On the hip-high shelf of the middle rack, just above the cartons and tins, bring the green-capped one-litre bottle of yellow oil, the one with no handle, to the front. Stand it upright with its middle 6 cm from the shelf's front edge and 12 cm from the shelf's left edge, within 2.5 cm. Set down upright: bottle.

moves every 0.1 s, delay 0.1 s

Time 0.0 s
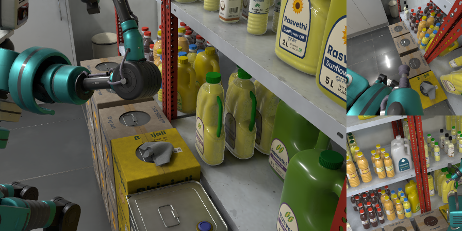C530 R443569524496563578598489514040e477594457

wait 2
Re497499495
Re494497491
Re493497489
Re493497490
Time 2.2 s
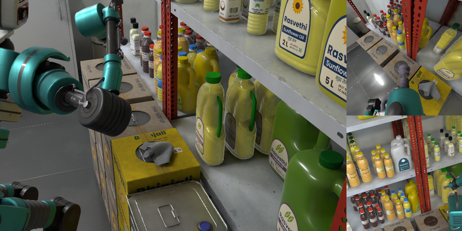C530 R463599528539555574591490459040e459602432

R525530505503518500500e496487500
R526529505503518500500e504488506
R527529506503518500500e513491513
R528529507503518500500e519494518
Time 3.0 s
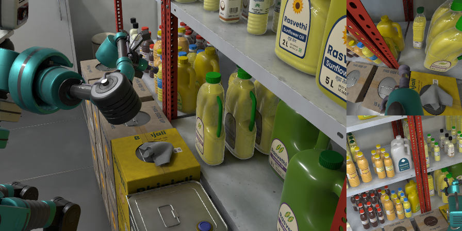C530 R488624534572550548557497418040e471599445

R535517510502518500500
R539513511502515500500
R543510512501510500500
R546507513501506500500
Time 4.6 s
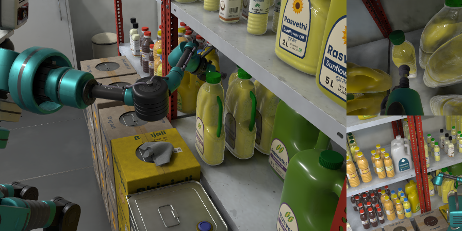C530 R542634550582548529533500406040e484614469

R513498505
R515498507
R514499506
R511500504
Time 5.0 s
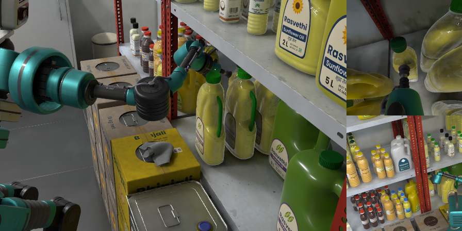C530 R549633553582549529533500406000e485616474

R509500503
R507500502
R505500502
R503500501
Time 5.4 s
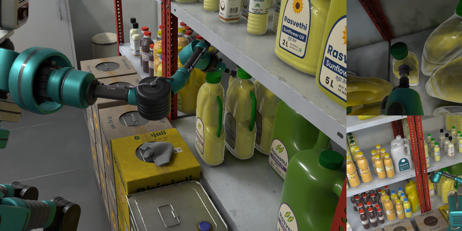C530 R551633554582549529533500406000e485617476

hold
hold
R498499500
R495497499
R491496498
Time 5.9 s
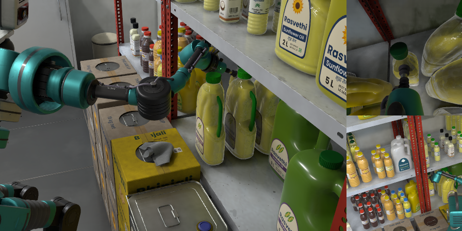C530 R551633554582548529533500406000e485616476

R487495496500500501500
R483495495
R479496494
R476498493
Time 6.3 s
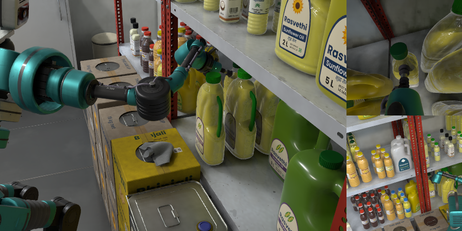C530 R545633552582549529534500406000e485614471

R474498493499500501500
R472497493
R470497492500500501500
R470497491500500501500
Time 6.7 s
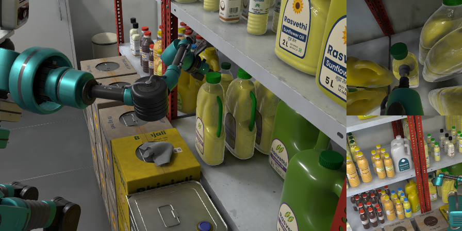C530 R533632549582550529534500406000e483611465

R471498490
R472498491500500501500
R473498491499500502500
R476499492
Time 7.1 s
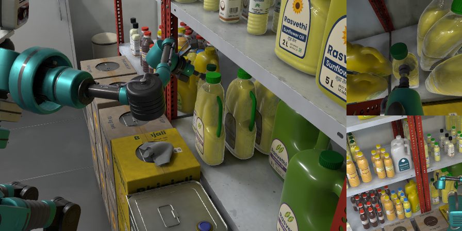C530 R519632544580552529534500406000e481608461

R479500493
R482502494
R485502495
R490502496
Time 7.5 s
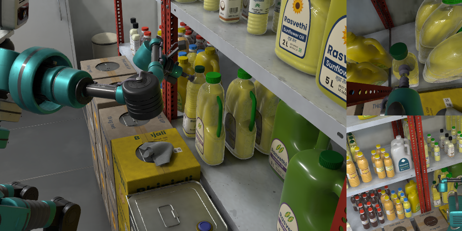C530 R512633542581552529534500406000e480606458

R494501498500500502500
R497500499
hold
hold
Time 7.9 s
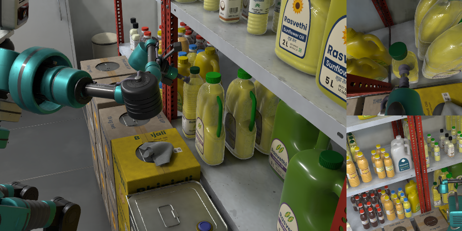C530 R510633541580553529534500406000e479605458

R500500500500500500530
hold
hold
hold
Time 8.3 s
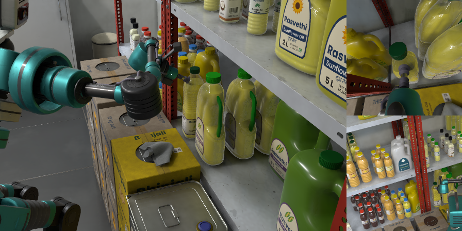C530 R510633541580552529534500406040e479605458

hold
hold
R498500500
R496500499
R490500496
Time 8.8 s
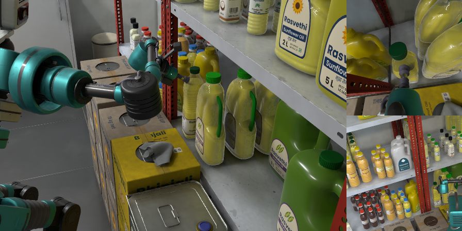C530 R509633541580553529534500406040e479605457

R482499493e498501496
R475497491
R469494490
R468493489
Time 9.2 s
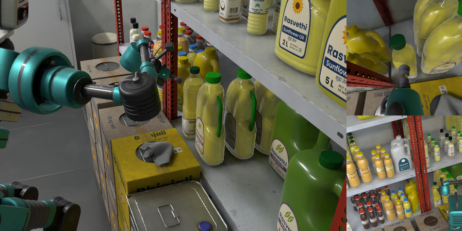C530 R501632538580553529534500406040e478605455

R472492490
R478493492
R484495495
R491497497
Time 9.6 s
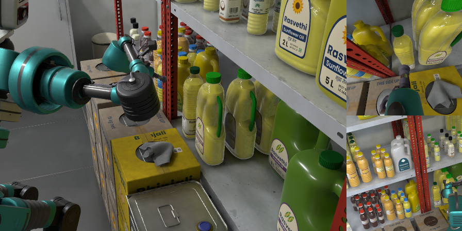C530 R489629533580552529534500406040e478604454

hold
hold
hold
hold
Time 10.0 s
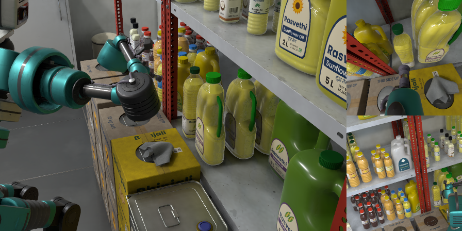C530 R488629533580553529534500406040e478604454

hold
hold
hold
hold
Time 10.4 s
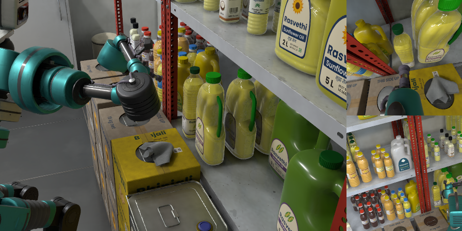C530 R488629533580553529534500406040e478604455

hold
hold
hold
hold
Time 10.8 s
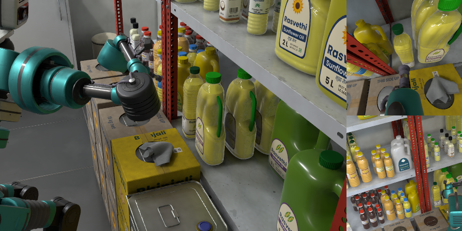C530 R488629533580553529534500406040e478604455

done
